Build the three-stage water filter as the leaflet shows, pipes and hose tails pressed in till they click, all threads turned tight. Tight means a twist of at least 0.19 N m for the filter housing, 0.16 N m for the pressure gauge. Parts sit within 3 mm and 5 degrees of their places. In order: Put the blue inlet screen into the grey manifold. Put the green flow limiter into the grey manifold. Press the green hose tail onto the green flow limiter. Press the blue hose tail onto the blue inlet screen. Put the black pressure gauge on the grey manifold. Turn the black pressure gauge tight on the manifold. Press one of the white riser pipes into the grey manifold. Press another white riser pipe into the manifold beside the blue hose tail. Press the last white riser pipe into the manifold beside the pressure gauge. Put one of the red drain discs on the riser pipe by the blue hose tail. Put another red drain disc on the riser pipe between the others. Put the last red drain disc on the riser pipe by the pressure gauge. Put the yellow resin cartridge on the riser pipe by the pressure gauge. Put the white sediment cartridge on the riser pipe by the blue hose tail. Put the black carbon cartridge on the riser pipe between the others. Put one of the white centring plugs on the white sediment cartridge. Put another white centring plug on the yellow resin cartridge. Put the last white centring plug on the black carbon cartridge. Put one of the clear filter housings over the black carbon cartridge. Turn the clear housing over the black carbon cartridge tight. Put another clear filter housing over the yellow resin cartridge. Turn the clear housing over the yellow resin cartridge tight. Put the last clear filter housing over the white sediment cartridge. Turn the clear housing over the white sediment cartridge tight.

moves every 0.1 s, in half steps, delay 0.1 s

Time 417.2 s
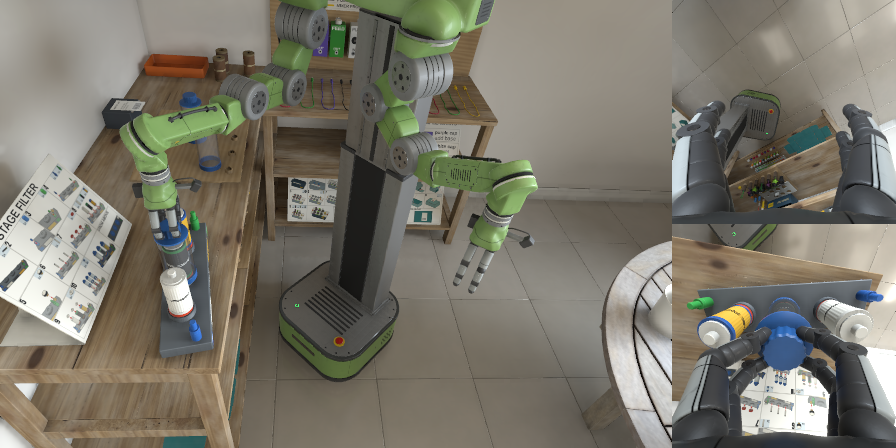C543 R416685434500600500512500401025t518480645i518521645m482522645r482477645e454631501 L600686418500600500448500415126t518574647i518426647m482426647r482574647e565651481

R501498502500606500500i502468485m502466484r502535483e499498498
R501498502500606500500i502468485m502466484r502535483e499506498
R501498502500606500500i502468485m502466484r502535483e499500498
R501498502500606500500i502468484m502466483r502535482e498496499
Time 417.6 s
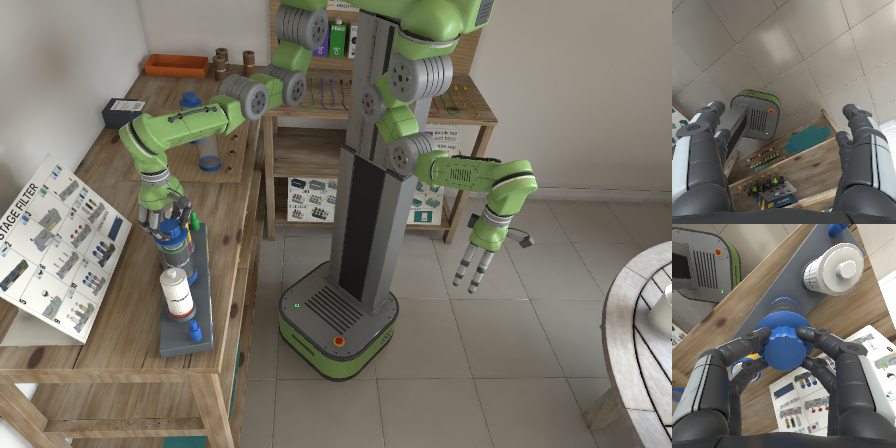C543 R416685434500600500437500422025t518480645i518521645m482522645r482477645e454631500 L600686418500600500448500415126t518574647i518426647m482426647r482574647e565651481

R501498502500606500500i502468484m502466483r502535482e498498499
R501498502500606500500i502468484m502466483r502535482e498504499
R501498502500606500500i502468484m502466483r502535482
R501498502500606500500i502468484m502466483r502535482e498500499
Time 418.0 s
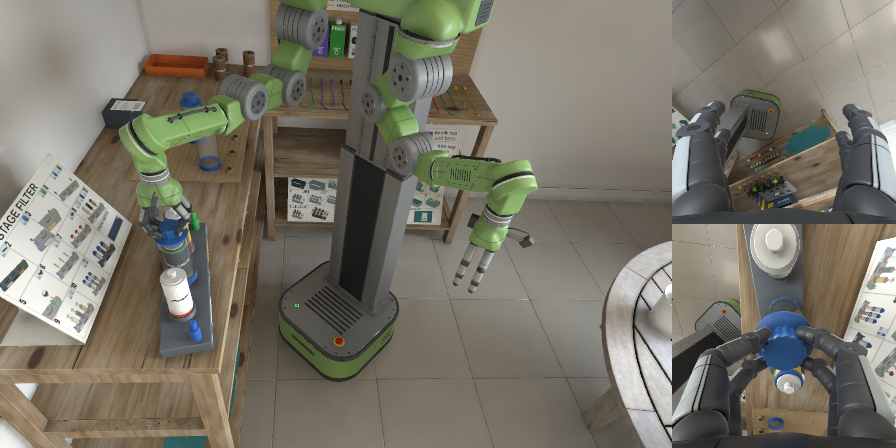C543 R416685434500600500400500501025t518480645i518521645m482522645r482477645e454630500 L600686418500600500448500415126t518574647i518426647m482426647r482574647e565651481

R501498504500608500500i502468484m502466483r502535482
R501498504500606500500i502468484m502466483r502535482e498502499
R501498504500600500500i502468484m502466483r502535482
R501498504500582500500i502468484m502466483r502535482
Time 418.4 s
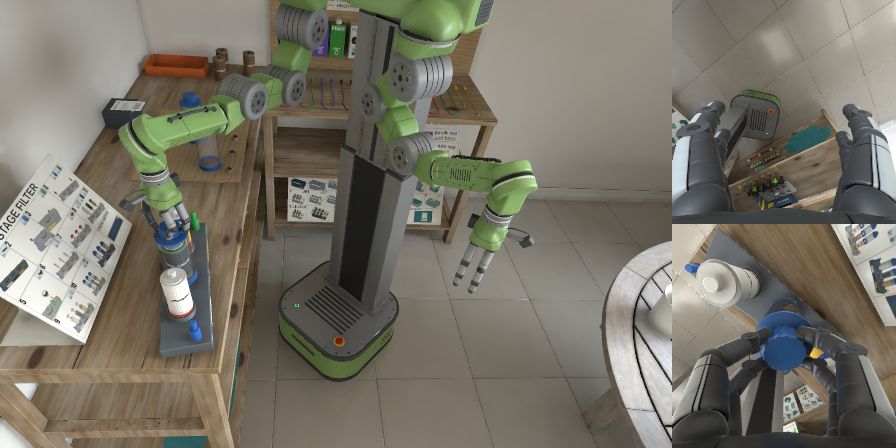C543 R416685434500600500425500566025t518480645i518521645m482522645r482477645e454630501 L600686418500600500448500415126t518574647i518426647m482426647r482574647e565651481

R501498502500558500500i502468484m502466483r502535482
R501498502500530500500i502468484m502466483r502535482e499500498
Ri502468484m502466483r502535482
Ri502468484m502466483r502535482
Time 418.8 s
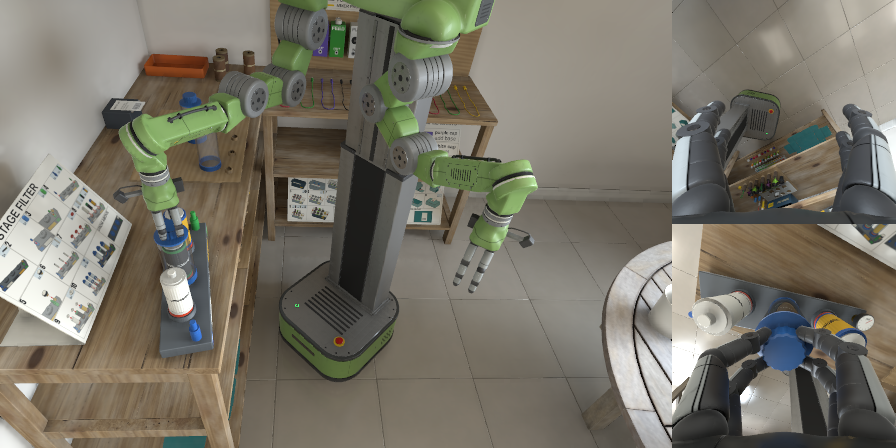C543 R416685434500600500453500588025t518480645i518521645m482522645r482477645e454629501 L600686418500600500448500415126t518574647i518426647m482426647r482574647e565651481

Ri502468484m502466483r502535482
Rt500514495i501478492m501476491r501524491
Rt500503499i500494499m500494499r500506499
Rt500499500i500501500m500501500r500499500
Rt500499500i500501500m500501500r500499500
Rt500498500i500501500m500501500r500499500
Rt500498500i500501500m500501500r500498500
hold
R501500504i500501499m500501499
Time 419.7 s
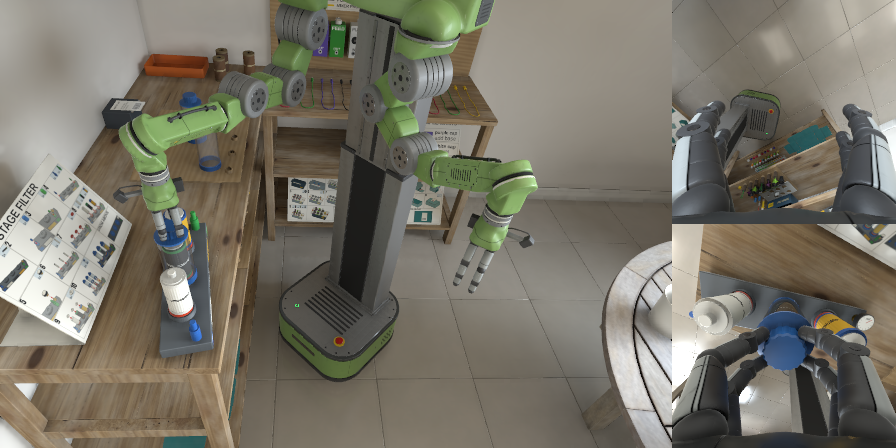C543 R416685434500600500453500588032t519476645i518524646m482526646r482474646e454629500 L600686418500600500448500415126t518574647i518426647m482426647r482574647e565651481

R501500504500494500500t499498499i500502499m500502499r500499499
R501500504500472500500t500498500
R501498502500446500500t500499500i500502500m500502500r500499500
R501498502498418499500m500500501
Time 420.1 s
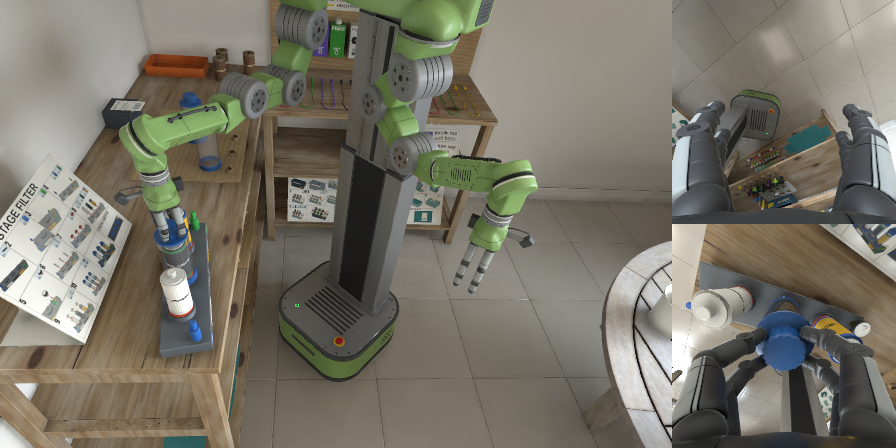C543 R416685434500600500440500580036t519474645i518526645m482527645r482473645e454630501 L600686418500600500448500415126t518574647i518426647m482426647r482574647e565651481

R499498504498402499500t500498501i500502501m500501501r500498501
R499500504500396500500i500502501
R499498502500394500500t500497501i500502501m500501501e497522495
R501498504500394500500i500502501r500499501
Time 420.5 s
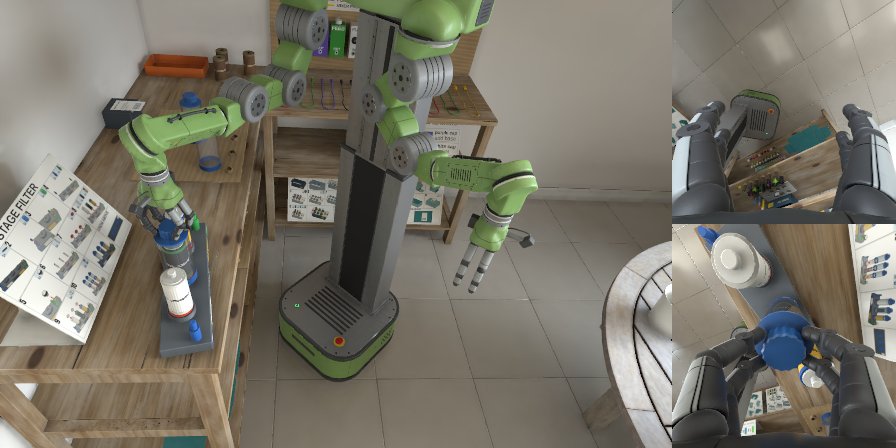C543 R416685434500600500402500519039t519473646i518528646m482528646r482472646e454632500 L600686418500600500448500415126t518574647i518426647m482426647r482574647e565651481

R501498504500394500500m500501500
R501498502498394499500t500499500m500501500r500499500
R501498504498394499500
R501500504500394500500
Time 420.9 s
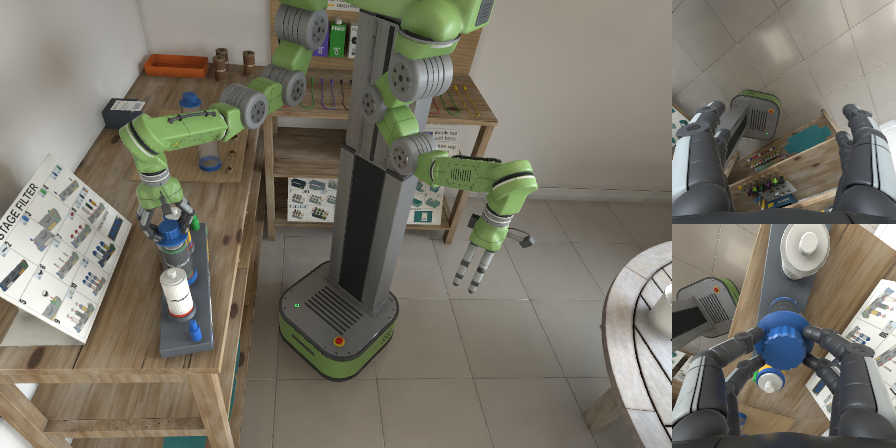C543 R416685434500600500418500442043t519471646i518529647m482530646r482471647e454637500 L600686418500600500448500415126t518574647i518426647m482426647r482574647e565651481

R499500504500394500500e496518493
R499498502500396500500
R501498502500396500500
R501498502500394500500
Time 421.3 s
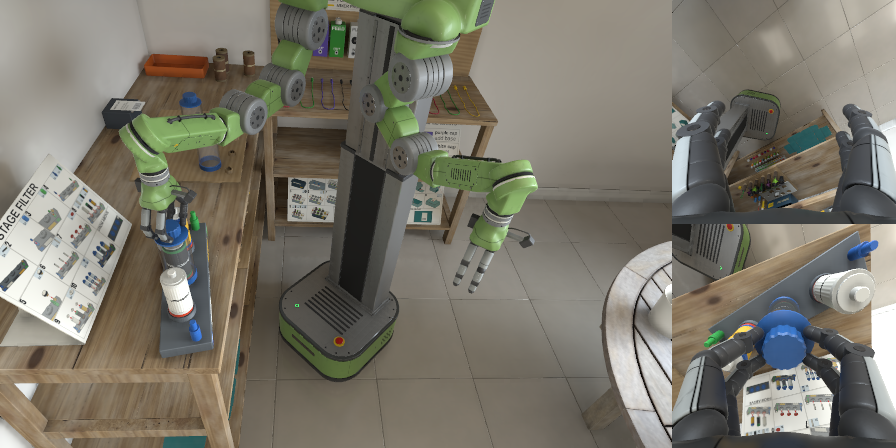C543 R416685434500600500484500401043t519471646i518529647m482530646r482470646e453640499 L600686418500600500448500415126t518574647i518426647m482426647r482574647e565651481

R501498504500394500500
R501498504500394500500
R501498504500396500500
R501498504500394500500e496518493
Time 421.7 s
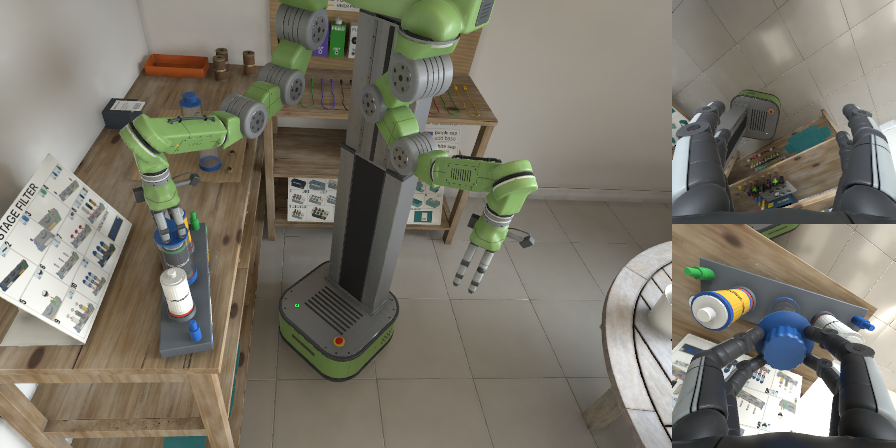C543 R416685434500600500568500427043t519471646i518529647m482530646r482470646e453644498 L600686418500600500448500415126t518574647i518426647m482426647r482574647e565651481

R501500504500394500500
R499498502500394500500
R501498502500402500500i500499500m500499500
R501498504500420500500t500506499i500490498m500490498r500510498
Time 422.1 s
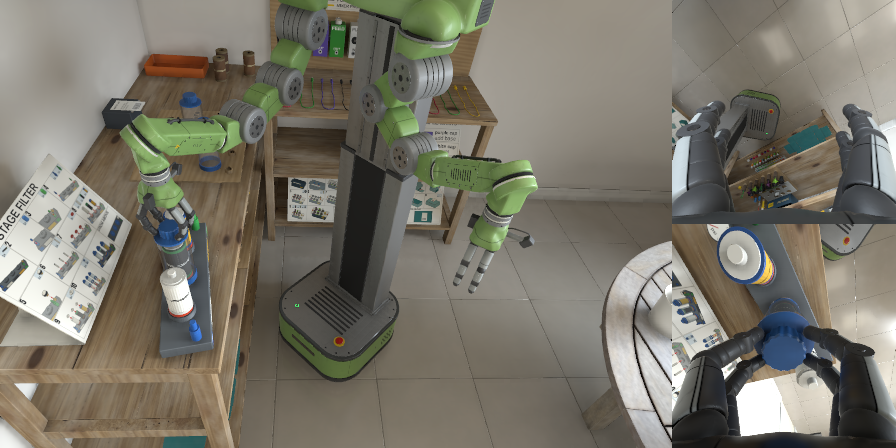C543 R416685434500600500600500497043t519471646i518529647m482530646r482470646e453647497 L600686418500600500448500415126t518574647i518426647m482426647r482574647e565651481

R501500504500442500500t500501501i500499500m500498500r500502500
R501498504500470500500t500507499i500489498m500489498r500511498
R501498504t500498501i500504501m500504501r500498501
Rm500504501r500497501
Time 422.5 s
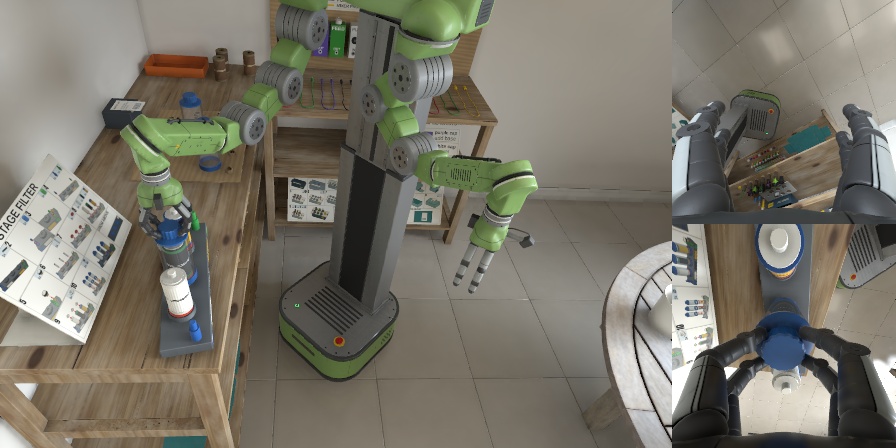C543 R416685434500600501597500523032t519475646i518523646m482524646r482475646e453647497 L600686418500600500448500415126t518574647i518426647m482426647r482574647e565651481

Rt500505499i500492498m500492498r500508498
Rt500518494i500475491m500475491r500524491
Rt500525490i500465484m500465485r500535485
Rt500517494i500476490m500474490r500527490
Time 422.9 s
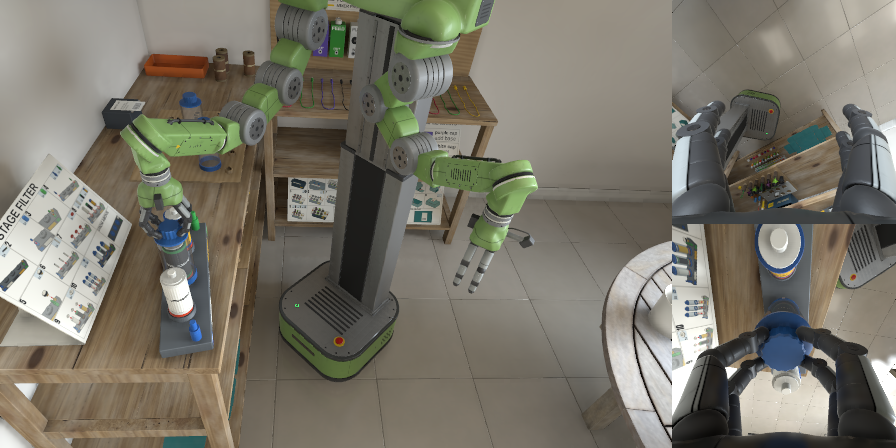C543 R416686434500600501597500523027t519477646i518520645m482522645r482476646e453647497 L600686418500600500448500415126t518574647i518426647m482426647r482574647e565651481

R499496504498506499500
R499496504500528500500
R499498504500556500500t499516494i500475490m500474489r500527489
R499498504500582500500t499518493i500474489m500472488r500529488
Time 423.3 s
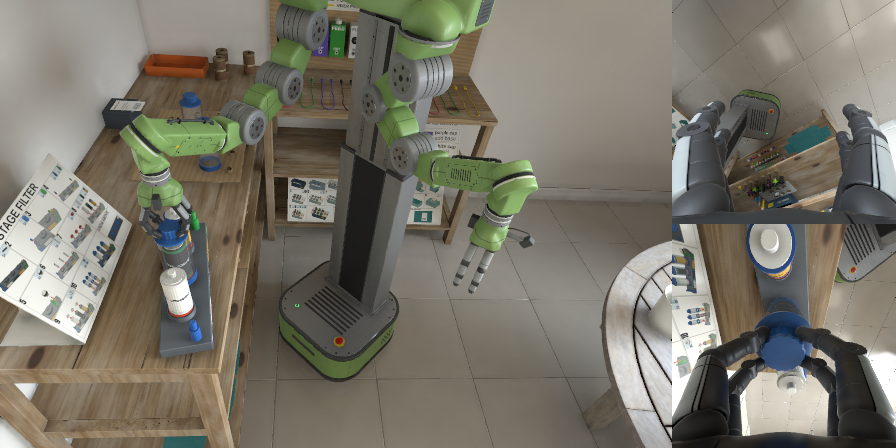C543 R416686434500600500600500502026t519478645i518520645m482522645r482477646e453647498 L600686418500600500448500415126t518574647i518426647m482426647r482574647e565651481

R501498504500598500500
R499498504499604502500t499520492i500470486m500468486r500532486
R499498504500606500500t499523490i500466483m500465483r500535483
R501498504500606500500m500464482r500536483
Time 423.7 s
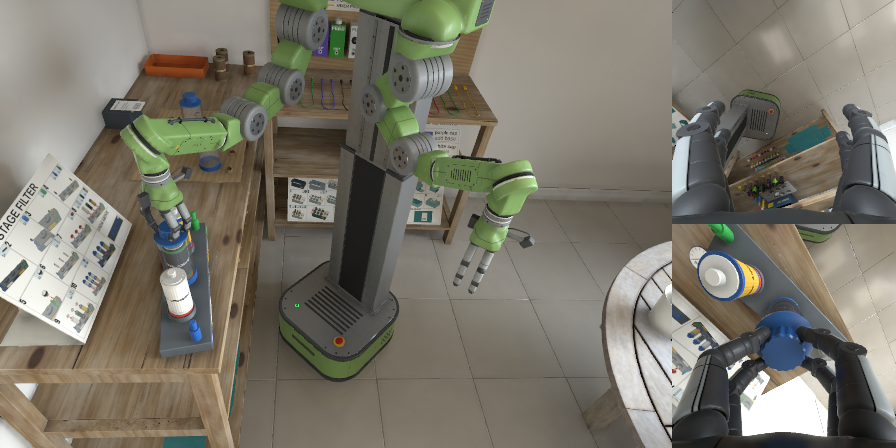C543 R416686434500600500579500439026t519478645i518520645m482522645r482477646e453645498 L600686418500600500448500415126t518574647i518426647m482426647r482574647e565651481

R501498504500606500500
R501498504500606500500
R500498506500606500500e500488500
R500498506500606500500
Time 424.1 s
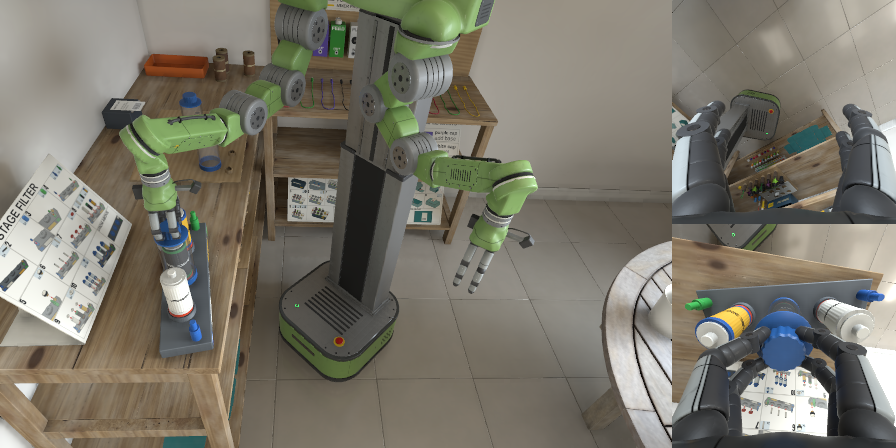C543 R416686434500600500501500400026t519479645i518520645m482522645r482478646e454640499 L600686418500600500448500415126t518574647i518426647m482426647r482574647e565651481

R500498506500606500500
R500498506500606500500
R500498506500606500500e500484500
R502498507500606500500
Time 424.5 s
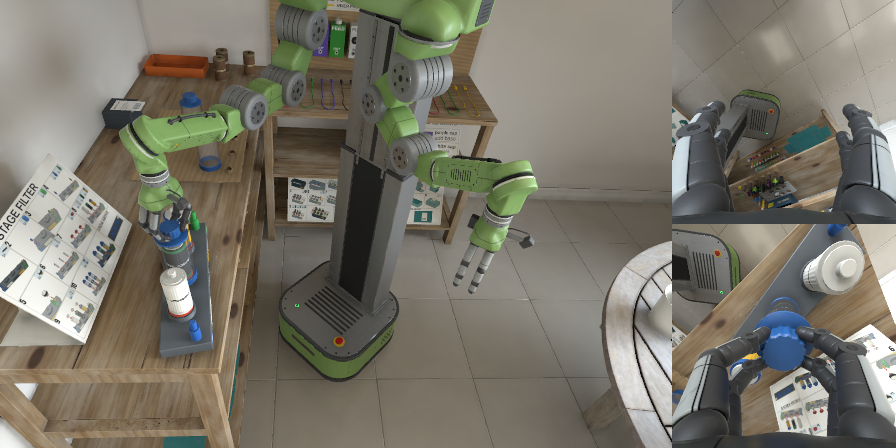C543 R416686434500600500429500430026t519479645i518520645m482522645r482478646e454637500 L600686418500600500448500415126t518574647i518426647m482426647r482574647e565651481

R502498507500606500500
R503498505500604500500e500482500
R503498505500606500500
R503498505500606500500e500484500
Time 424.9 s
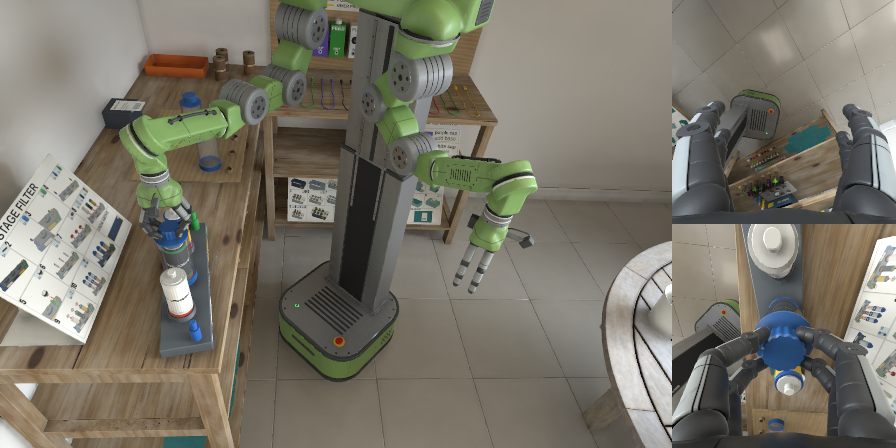C543 R416686434500600500400500503026t519479645i518520645m482522645r482478646e454633501 L600686418500600500448500415126t518574647i518426647m482426647r482574647e565651481

R503498505500604500500
R503498505500606500500e500490500
R503498505500600500500e498498499
R503496505500582500500
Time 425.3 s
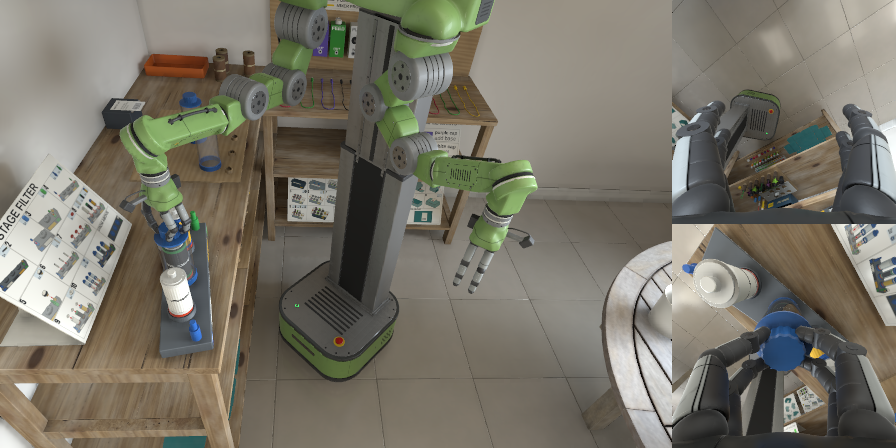C543 R416686434500600500425500566026t519479645i518520645m482522645r482478646e454631501 L600686418500600500448500415126t518574647i518426647m482426647r482574647e565651481

R503496505500558500500
R503496503500528500500
hold
hold
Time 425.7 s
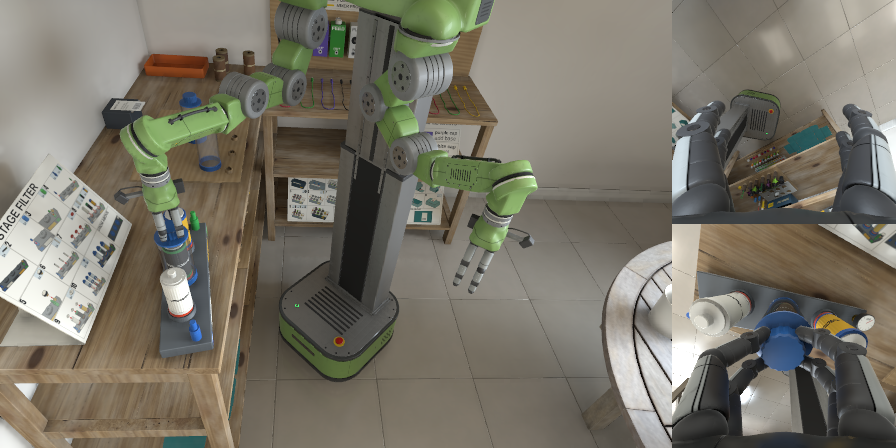C543 R416686434500600500453500588026t519479645i518520645m482522645r482477646e455629501 L600686418500600500448500415126t518574647i518426647m482426647r482574647e565651481

Rt499515494i500477490m500476490r500524490
Rt500504499i500494499m500494499r500506499
Rt500499500i500501500m500501500r500499500
Rt500499500i500501500m500501500r500499500
R503498503t500499500i500501500m500501500r500499500
Rt500498500i500502500m500501500r500499500
Rm500502500r500498500
Rt499498499i500502499m500502499
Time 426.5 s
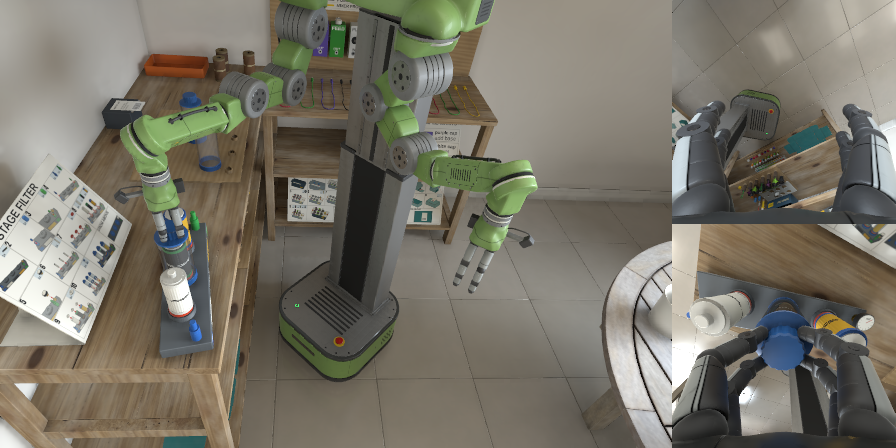C543 R416686434500600500453500588033t519475646i518524646m482525646r482474646e455629501 L600686418500600500448500415126t518574647i518426647m482426647r482574647e565651481

hold
hold
R501498504498494499500t500499501i500501500m500501501r500499500
R501498504498472499500t500500501i500501500m500501501
R499498504500446500500m500501500
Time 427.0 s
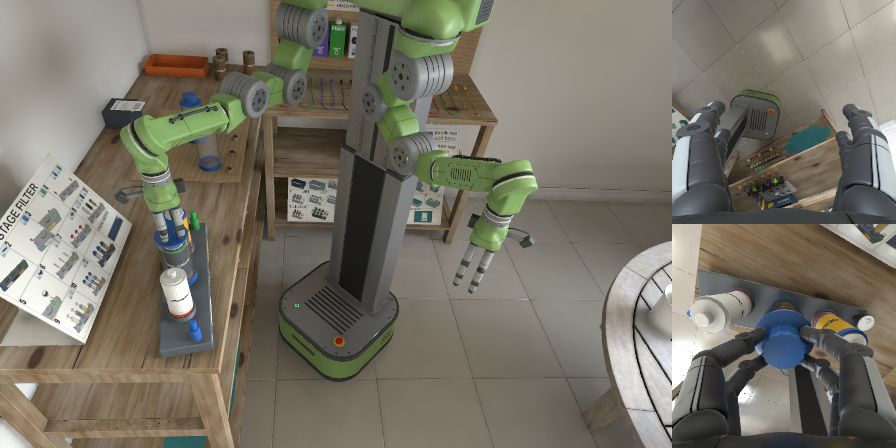C543 R416686434500600500451500587037t519473645i518526645m482526645r482473646e455630501 L600686418500600500448500415126t518574647i518426647m482426647r482574647e565651481

R499500502500420500500e495518494
R501500502500402500500t500499500i500502501m500501500r500499500
R501498504500394500500
R499496504500394500500
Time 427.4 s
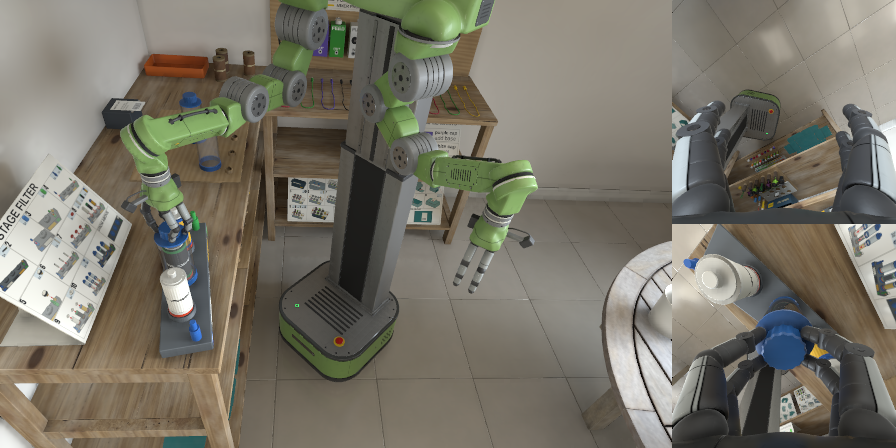C543 R416686434500600500408500538039t519473646i518527646m482528646r482472646e454634501 L600686418500600500448500415126t518574647i518426647m482426647r482574647e565651481

R499500504500396500500t500499500i500501500m500501500r500499500
R499498502500396500500t500498500i500501500m500502500e495522494
R501498502500394500500i500502500r500499500
R501500502500394500500t500499501m500501501
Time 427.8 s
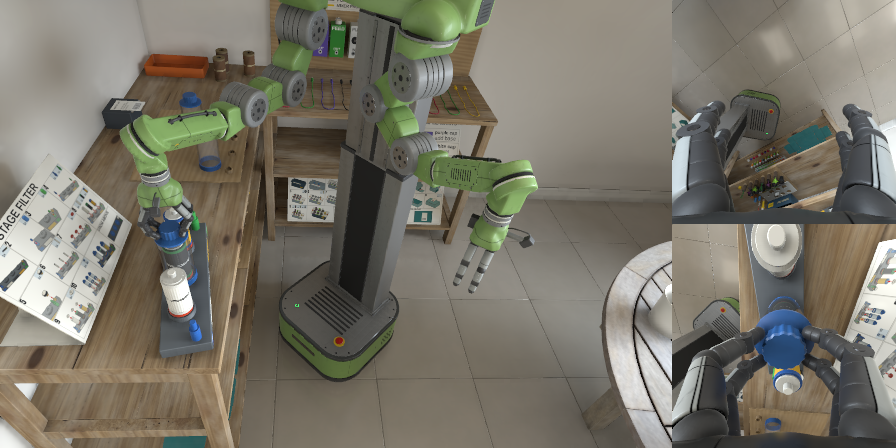C543 R416686434500600500405500470041t519472646i518528646m482529646r482471646e454637500 L600686418500600500448500415126t518574647i518426647m482426647r482574647e565651481

R501500504501394498500t500499501
R499498504501394498500
R499498504498394499500
R501498504498396499500
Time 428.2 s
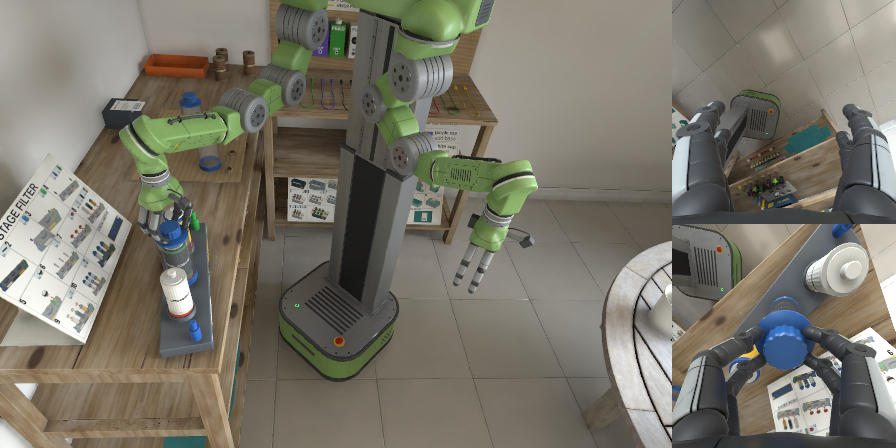C543 R416686434500600501466501406044t519470647i518530646m482530647r482471646e453640499 L600686418500600500448500415126t518574647i518426647m482426647r482574647e565651481

R501500504500396500500
R499498502500394500500e496518493
R501500502500394500500
R501498502500394500500
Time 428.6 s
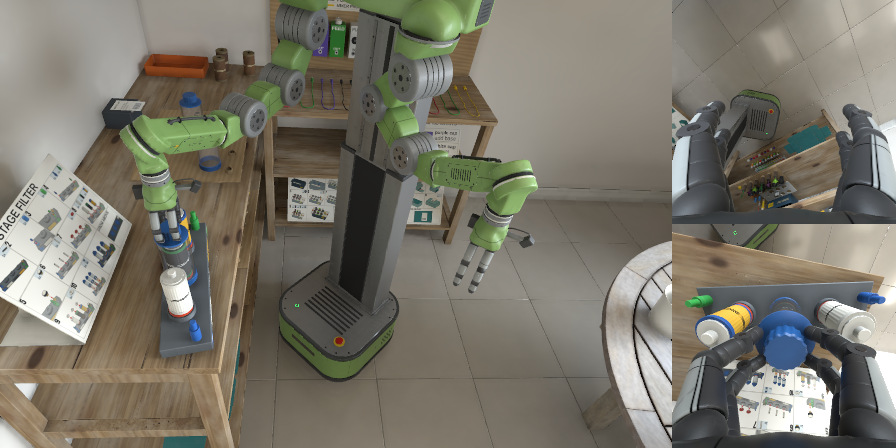C543 R416686434500600500534500406044t519470647i518530646m482530647r482471646e453643499 L600686418500600500448500415126t518574647i518426647m482426647r482574647e565651481

R501498504500394500500
R499498504500394500500
R499498504500394500500
R501498502500402500500t500501499m500499499
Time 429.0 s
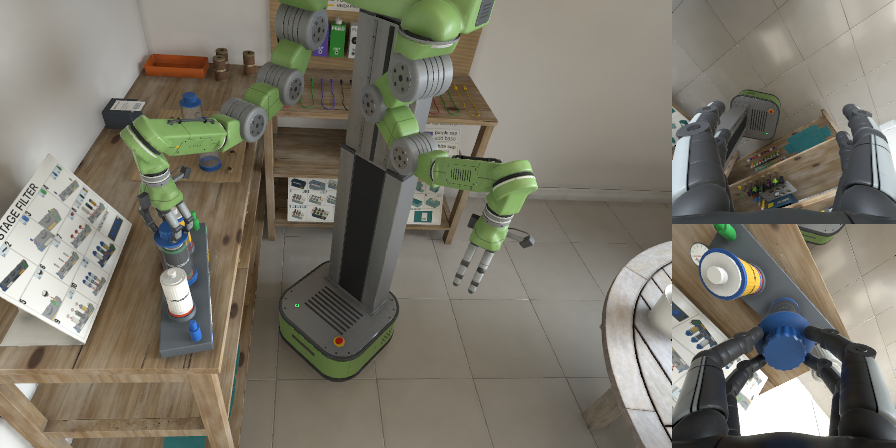C543 R416686434500600501591500460044t519470647i518530646m482530647r482471646e453646498 L600686418500600500448500415126t518574647i518426647m482426647r482574647e565651481

R501498502500418500500t500506499i500493499m500491498r500508499
R501498502498442499500t500502500i500498500m500499500r500501500
R501500504498472499500t500506499i500491498m500491498r500509498
R500500506500492500500t500498501i500502501m500503501r500498501
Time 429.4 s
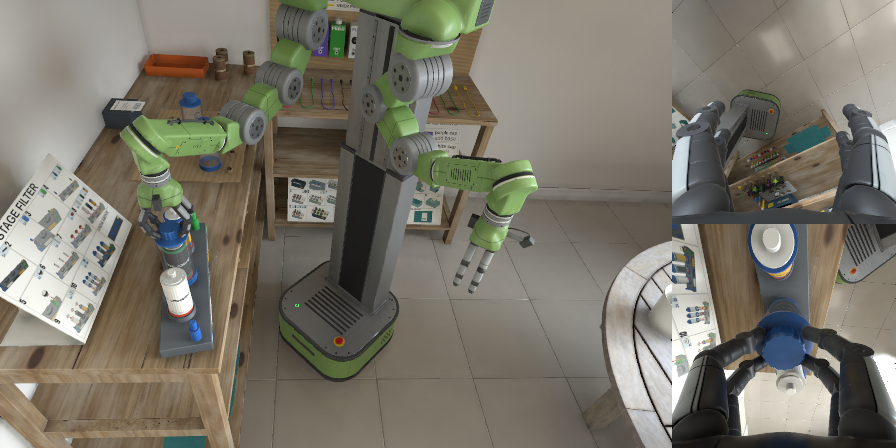C543 R416686434500600500598500522037t519473646i518526646m482526646r482474646e453648498 L600686418500600500448500415126t518574647i518426647m482426647r482574647e565651481

hold
Rt500502501i500499502m500502501r500498501
Rt500505500i500496500
Rt500506500i500495500
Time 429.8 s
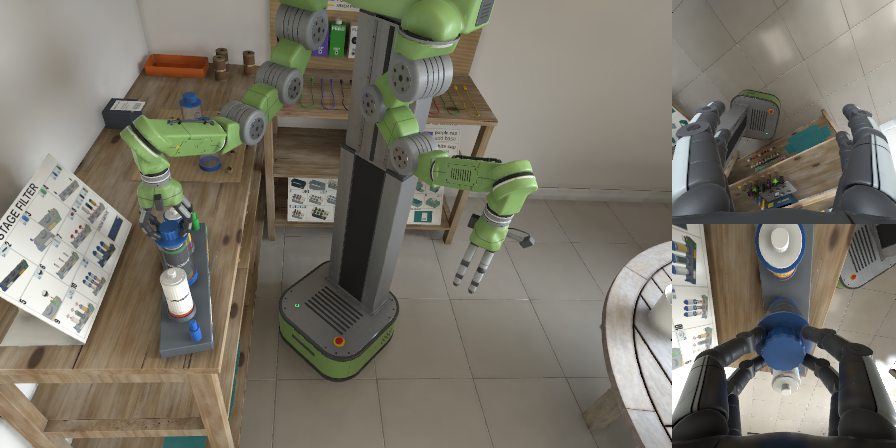C543 R416686434500600500597500524038t519473647i518527647m482527647r482473647e453648498 L600686418500600500448500415126t518574647i518426647m482426647r482574647e565651481

R499498502t500507497i500490497m500489497r500511497
Rt500516494i500478492m500476492r500525492
Ri500478491
R501496502500508500500t500517494i500475490m500475491r500525491
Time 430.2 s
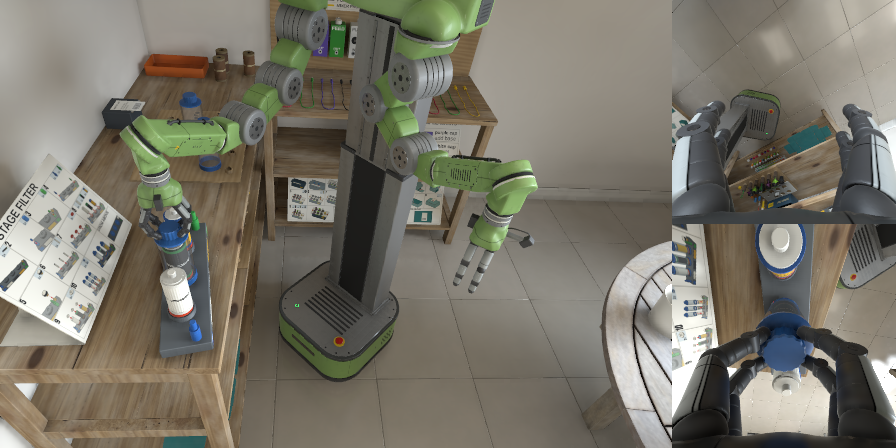C543 R416686434500600500597500523028t519479646i518522646m482524646r482476646e453648498 L600686418500600500448500415126t518574647i518426647m482426647r482574647e565651481

R501496502500530500500
R501496502499556502500t499515494i500477490m500477491r500523491
R501496502499580502500t499514494i500478491m500478492r500522492e500496500
R501496502500598500500t499515494i500476490m500476491r500524491
